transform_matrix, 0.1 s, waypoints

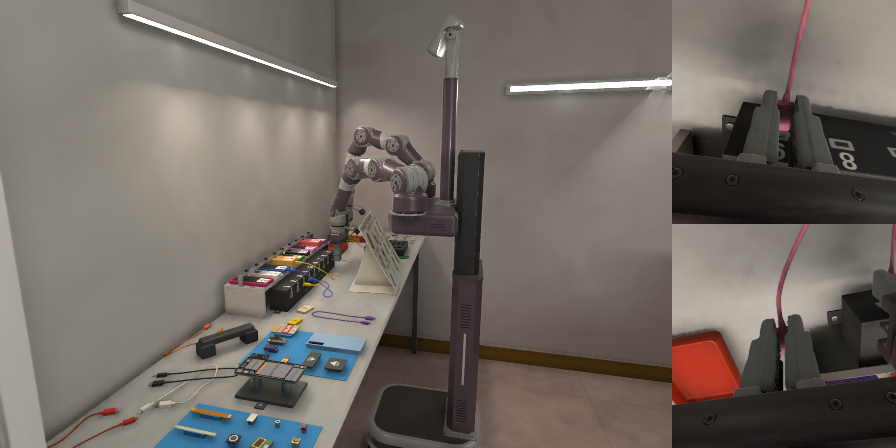R 427 -280 930, 4 0 -100, 0 100 0, 10. L 429 -159 856, 2 0 -100, -1 100 0, 14. Base. Camera -138 1689 1408, 29 -94 -20, -96 -29 -1
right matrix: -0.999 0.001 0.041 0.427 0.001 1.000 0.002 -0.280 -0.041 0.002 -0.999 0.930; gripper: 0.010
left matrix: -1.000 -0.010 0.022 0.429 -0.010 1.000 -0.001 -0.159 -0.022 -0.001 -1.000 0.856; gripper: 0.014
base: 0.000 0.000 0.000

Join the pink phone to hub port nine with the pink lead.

right matrix: -0.999 0.001 0.040 0.427 0.001 1.000 0.002 -0.280 -0.040 0.002 -0.999 0.930; gripper: 0.000
left matrix: -1.000 -0.002 0.026 0.437 -0.002 1.000 -0.002 -0.159 -0.026 -0.002 -1.000 0.856; gripper: 0.000
base: 0.000 -0.001 0.000
